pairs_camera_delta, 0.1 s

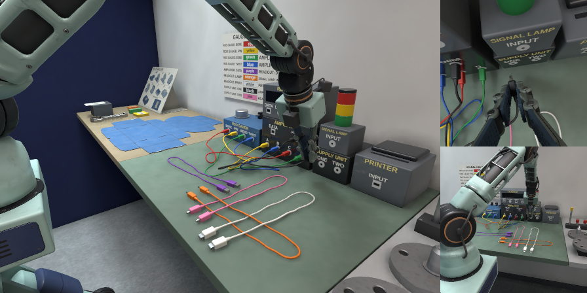R 241 19 698, 33 74 59, 66 26 -70, 12. Base. Camera 355, -3 -94 -35

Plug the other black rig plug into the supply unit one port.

position x=+13 y=+20 z=+15 rotation rx=-0.3 ry=+3.9 rz=+1.1 grip=-12 | base forward=+0 left=+0 turn_left=+0.0
